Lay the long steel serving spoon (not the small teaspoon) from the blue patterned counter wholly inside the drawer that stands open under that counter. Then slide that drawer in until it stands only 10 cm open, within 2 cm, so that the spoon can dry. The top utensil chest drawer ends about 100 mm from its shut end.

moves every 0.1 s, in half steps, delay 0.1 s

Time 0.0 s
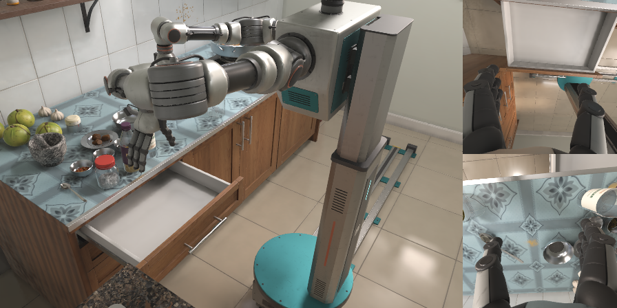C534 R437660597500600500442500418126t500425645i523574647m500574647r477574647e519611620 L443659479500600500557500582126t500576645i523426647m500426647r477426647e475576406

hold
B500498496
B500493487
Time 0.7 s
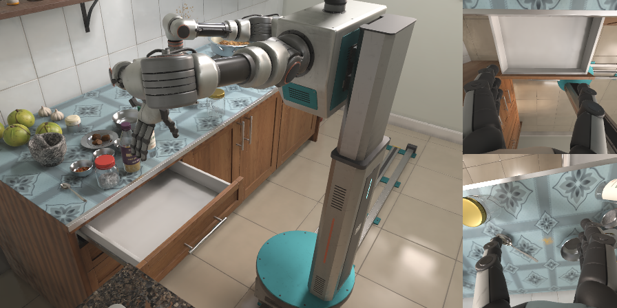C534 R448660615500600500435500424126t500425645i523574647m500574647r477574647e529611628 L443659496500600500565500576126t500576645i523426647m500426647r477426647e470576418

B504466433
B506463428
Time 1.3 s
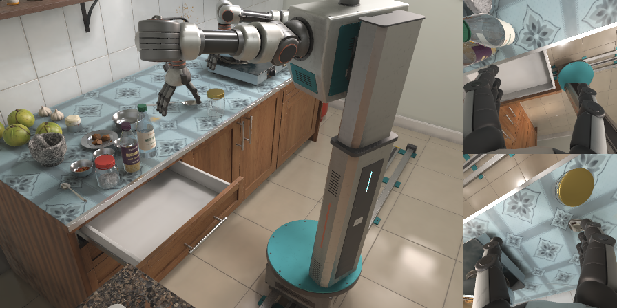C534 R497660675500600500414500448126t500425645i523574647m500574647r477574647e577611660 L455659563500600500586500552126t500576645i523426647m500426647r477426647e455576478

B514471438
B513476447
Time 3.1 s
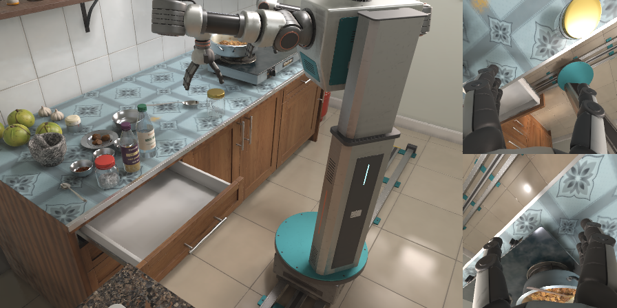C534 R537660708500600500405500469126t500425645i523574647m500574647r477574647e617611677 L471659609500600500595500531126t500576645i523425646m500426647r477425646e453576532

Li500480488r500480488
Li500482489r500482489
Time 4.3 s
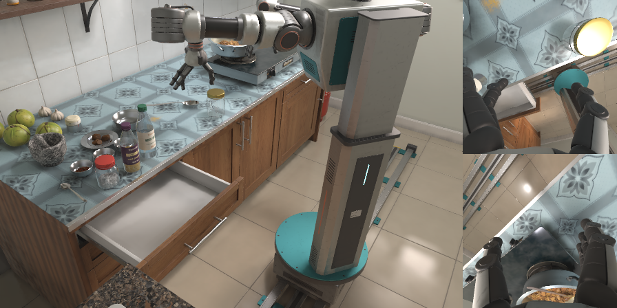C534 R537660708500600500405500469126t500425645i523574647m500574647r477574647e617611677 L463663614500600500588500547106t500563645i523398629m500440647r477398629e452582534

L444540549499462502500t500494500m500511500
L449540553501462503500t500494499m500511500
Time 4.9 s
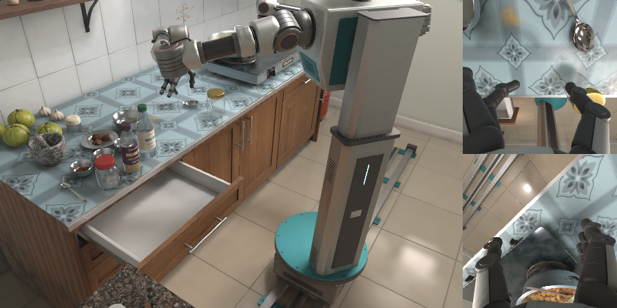C534 R537660708500600500405500469126t500425645i523574647m500574647r477574647e617611677 L446676630501600500561499579074t500552645i523398629m500461641r477398629e451613546

L471542564501462503500t500491495m500511492
L473540563501462503500t500491492m500511497
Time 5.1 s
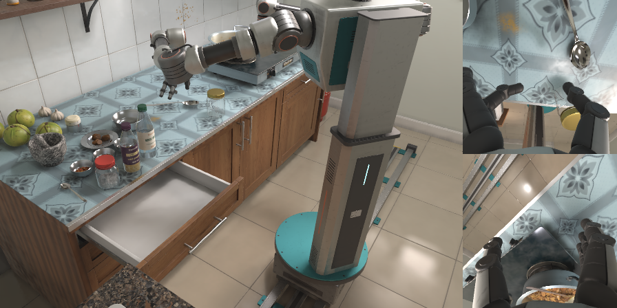C534 R537660708500600500405500469126t500425645i523574647m500574647r477574647e617611677 L442681637501600500549500587061t500547644i523398629m500469633r477398629e453620554

L477538564501462503500t500491489m500506499
L482536564501462503500t500488488m500506500
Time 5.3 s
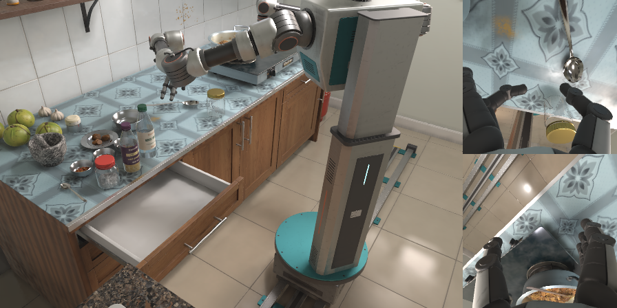C534 R537660708500600500405500469126t500425645i523574647m500574647r477574647e617611677 L439686644501600500536500593049t500541640i523398629m500474631r477398629e454626561

L484536563500464504500t500489491m500505500
L488534560500464504500t500491495
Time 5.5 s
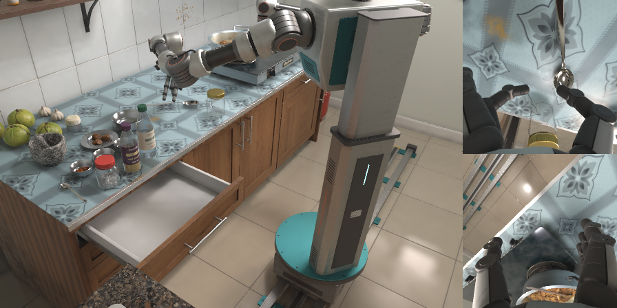C534 R537660708500600500405500469126t500425645i523574647m500574647r477574647e617611677 L437690651501600500522500598039t500534632i523398629m500477631r477398629e456630568

L492530555501466503500t500494498
L497524551501478503500t500495500
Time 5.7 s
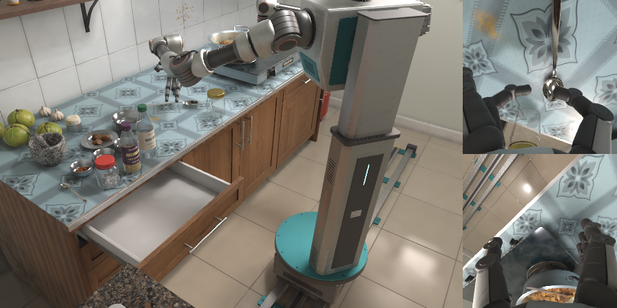C534 R537660708500600500405500469126t500425645i523574647m500574647r477574647e617611677 L436693657501600500509500600032t500529629i523398629m500480631r477398629e459632576

L499520542501490503500m500501499
L499510525t500495499i500501501m500505497r500501501
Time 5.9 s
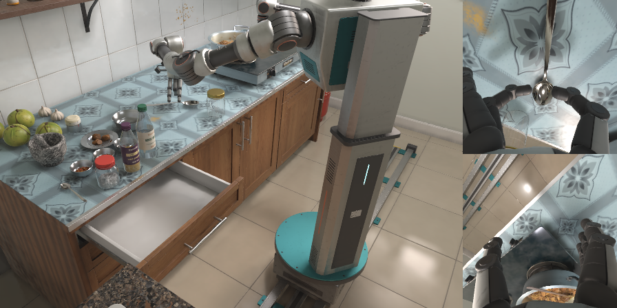C534 R537660708500600500405500469126t500425645i523574647m500574647r477574647e617611677 L436696662500600500502500600029t500526629i523398629m500480631r477398629e461633582

L499502508t500497500i500499500m500500499r500499500
Lt500498499i500500501m500503499r500500501
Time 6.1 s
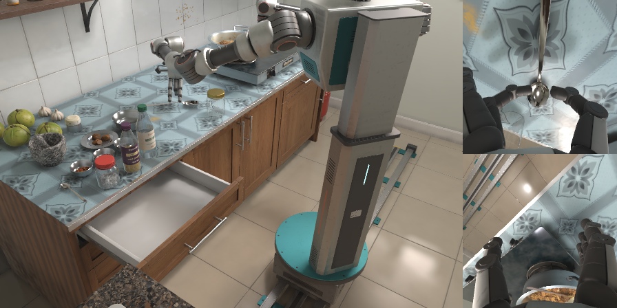C534 R537660708500600500405500469126t500425645i523574647m500574647r477574647e617611677 L436697664500600500501500600024t500524629i523398630m500482629r477398630e462634585

Lt500500501i500499500m500497501r500499500
Lt500498500
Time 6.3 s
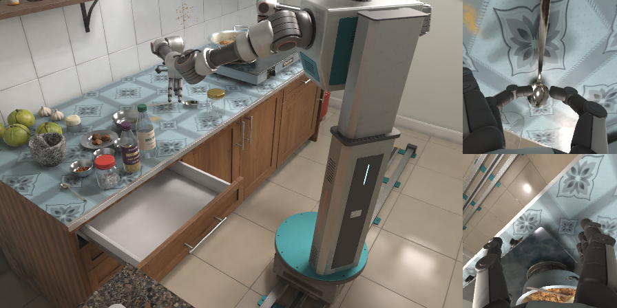C534 R537660708500600500405500469126t500425645i523574647m500574647r477574647e617611677 L436697664500600500501500600023t500523628i523398629m500483629r477398629e462634585

hold
L500504500m500499501
L500518500t500499500
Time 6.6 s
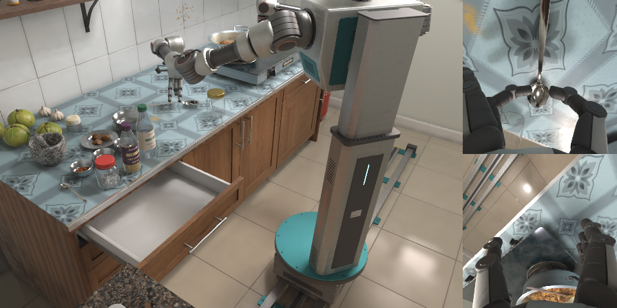C534 R537660708500600500405500469126t500425645i523574647m500574647r477574647e617611677 L436697664500600500502500600025t500523629i523398630m500480630r477398630e462634585

L501534498
L501544498500498500500
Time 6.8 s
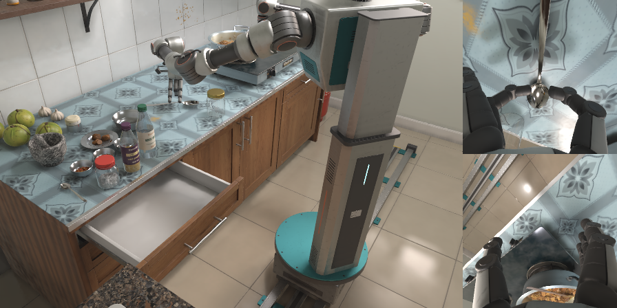C534 R537660708500600500405500469126t500425645i523574647m500574647r477574647e617611677 L436698664500600500502500600024t500522629i523398630m500480630r477398630e462634585

L499548497
L500544500
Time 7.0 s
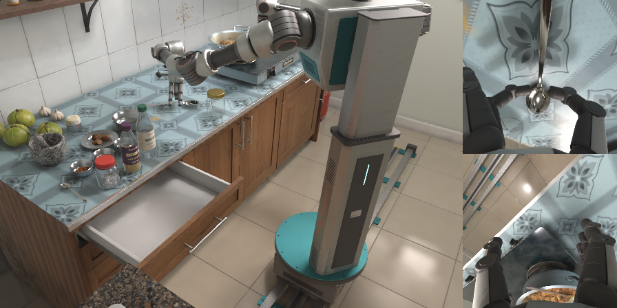C534 R537660708500600500405500469126t500425645i523574647m500574647r477574647e617611677 L436703664500600500501500600024t500522629i523398630m500480631r477398630e463636586

L500534500
hold
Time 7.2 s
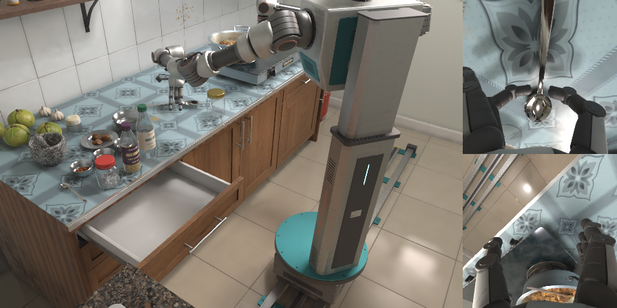C534 R537660708500600500405500469126t500425645i523574647m500574647r477574647e617611677 L436708664500600500501500600024t500522629i523398630m500480631r477398630e465637587

L500504500
hold
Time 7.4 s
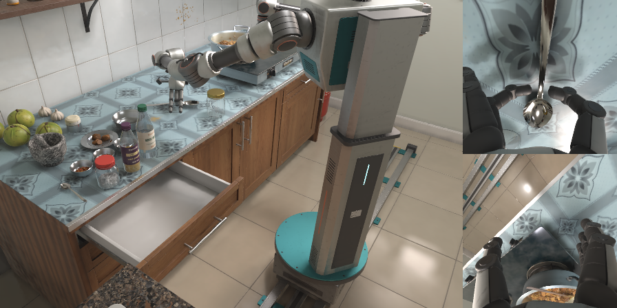C534 R537660708500600500405500469126t500425645i523574647m500574647r477574647e617611677 L436710664500600500501500600024t500522629i523398630m500480631r477398630e465638587

hold
Lt500499500m500501500
Lt500495500m500505500
hold
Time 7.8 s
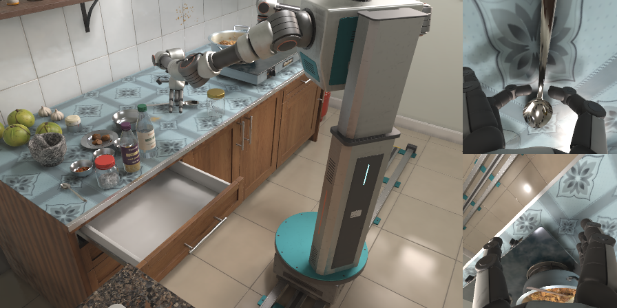C534 R537660708500600500405500469126t500425645i523574647m500574647r477574647e617611677 L436710664500600500501500600023t500521629i523398630m500481631r477398630e465638587

Lm500505500
Lt500497500m500505500
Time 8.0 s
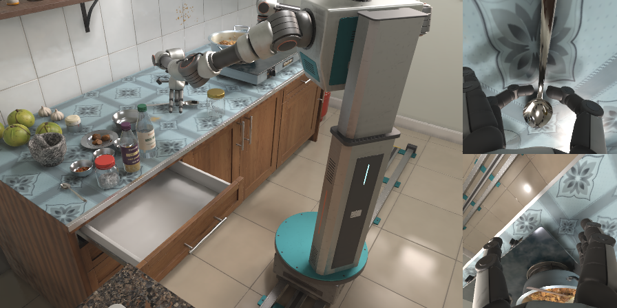C534 R537660708500600500405500469126t500425645i523574647m500574647r477574647e617611677 L436710664500600500501500600017t500518629i523398630m500484631r477398630e465638587

Lt500497500m500505500
Lt500497500m500505500
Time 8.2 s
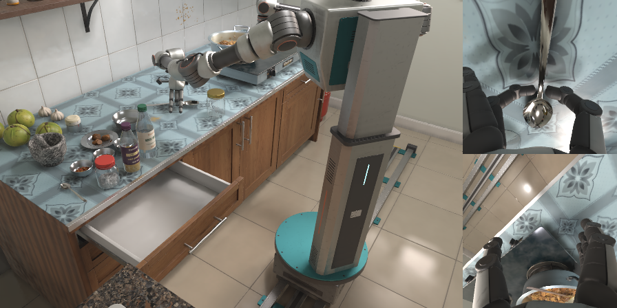C534 R537660708500600500405500469126t500425645i523574647m500574647r477574647e617611677 L436710664500600500501500600013t500517629i523398630m500487631r477398630e465638587

Lt500496500m500505500
Lt500496500m500505500
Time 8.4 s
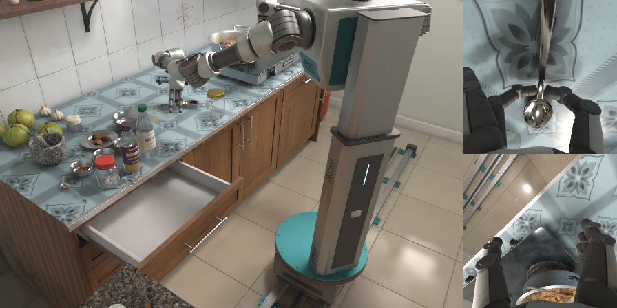C534 R537660708500600500405500469126t500425645i523574647m500574647r477574647e617611677 L436710664500600500501500600008t500515629i523398630m500489631r477398630e465638587

Lt500496500m500505500
Lt500500499m500502499
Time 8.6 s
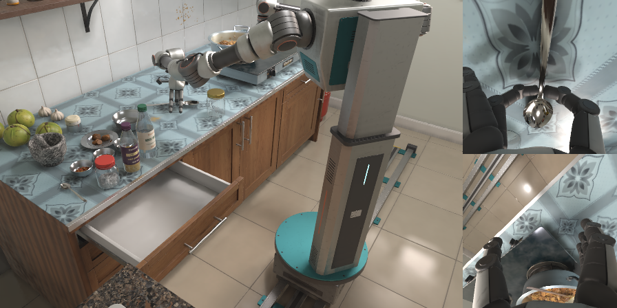C534 R537660708500600500405500469126t500425645i523574647m500574647r477574647e617611677 L436710664500600500501500600005t500514630i523398630m500491631r477398630e465638587

Lt500498498i500501501m500505497r500501501
Lt500497496i500505504m500507494r500505504
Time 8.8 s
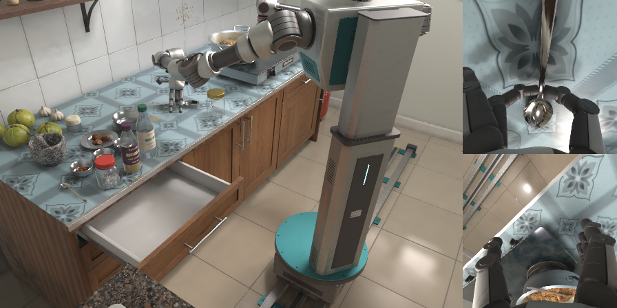C534 R537660708500600500405500469126t500425645i523574647m500574647r477574647e617611677 L436710664500600500501500600005t500514630i523398630m500492631r477398630e465638587

L499488497t500496497i500508506m500507495r500508506
L500466494t500495497i500507506m500508496r500507506
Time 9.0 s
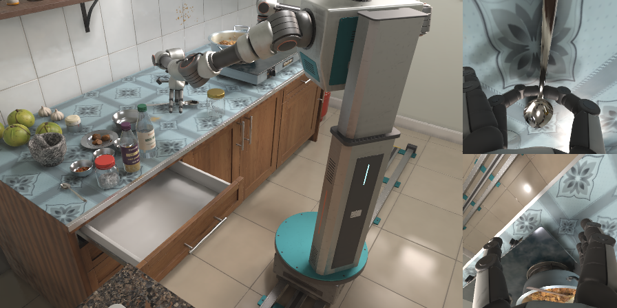C534 R537660708500600500405500469126t500425645i523574647m500574647r477574647e617611677 L436710664500600500501500600003t500513628i523401633m500493629r477401633e465638587

L497444480500510500500t500497499i500506505m500503499r500506505
L496428460500524500500i500507504r500507504
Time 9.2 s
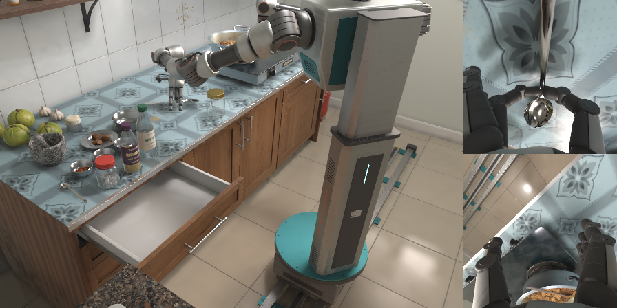C534 R537660708500600500405500469126t500425645i523574647m500574647r477574647e617611677 L436705663500600500502500600001t500513628i523405636m500494629r477405636e464637586

L494430438501532498500i500502501r500502501e467476429
L492442422499534497500i500498499r500498499
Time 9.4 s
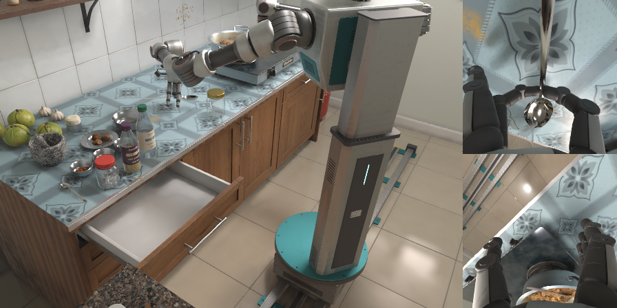C534 R537660708500600500405500469126t500425645i523574647m500574647r477574647e617611677 L435697658499600500512500599001t500513629i523410639m500494630r477410639e461634580

L492458422498532499500
L495474436500524500500
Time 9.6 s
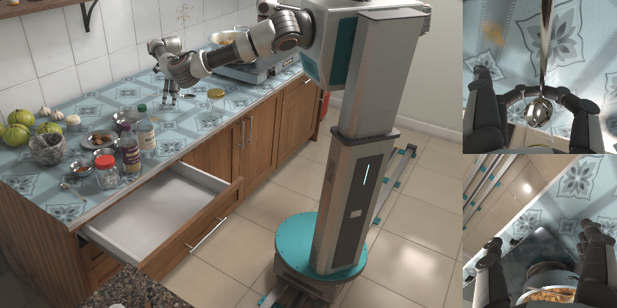C534 R537660708500600500405500469126t500425645i523574647m500574647r477574647e617611677 L434692649499600500525500597001t500513629i523411640m500494630r477411640e457631571

L496488460499514497500
L499496485499506497500
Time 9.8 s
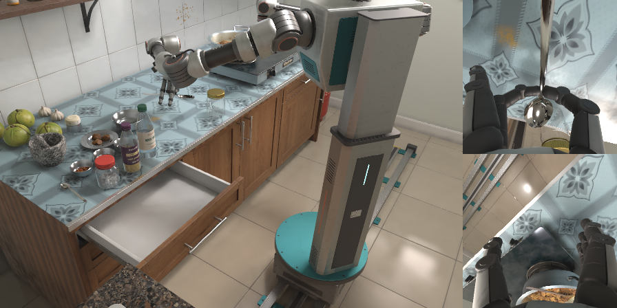C534 R537660708500600500405500469126t500425645i523574647m500574647r477574647e617611677 L434690642499600500532500595001t500513629i523408638m500494630r477408638e455628563

hold
L499500502
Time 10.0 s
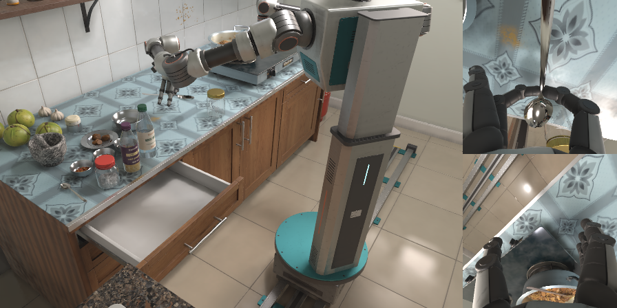C534 R537660708500600500405500469126t500425645i523574647m500574647r477574647e617611677 L434689642500600500534500594001t500513629i523408638m500494630r477408638e455627561

L500500500
L511500489500502500500
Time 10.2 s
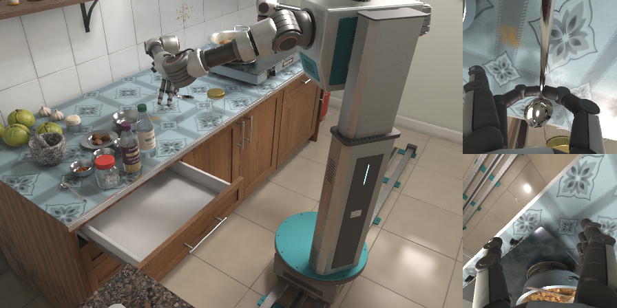C534 R537660708500600500405500469126t500425645i523574647m500574647r477574647e617611677 L434689642500600500534500594001t500513629i523408638m500494630r477408638e455627561

L525498475500508500500
L541496456500514500500
